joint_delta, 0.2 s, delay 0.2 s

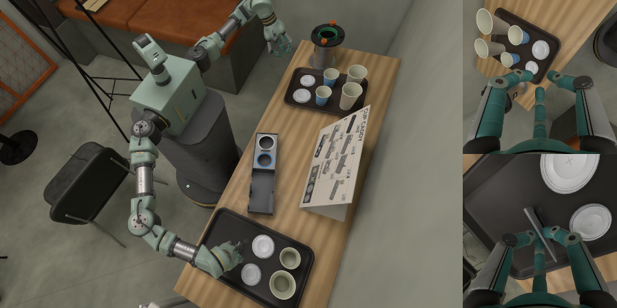R joints 88 60 -92 67 -109 101 -146, 531 -463 59, 0 21 -98, 51 -84 -18, 2, tips 0 -7 146, 10 6 147, -7 3 146. L joints 91 81 -49 124 -135 137 -128, 382 415 292, 41 0 -91, -45 -87 -20, 27, tips 0 22 147, 19 -11 146, -19 -11 146. Torso joints 298. Base. Camera 706 -468 1130, -32 33 -89, 88 45 -15

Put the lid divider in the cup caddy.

R511502498502497512497498t500513493i482489489m515491490 L500500500500500500500501t500500500i500500500m500500500 B500500500
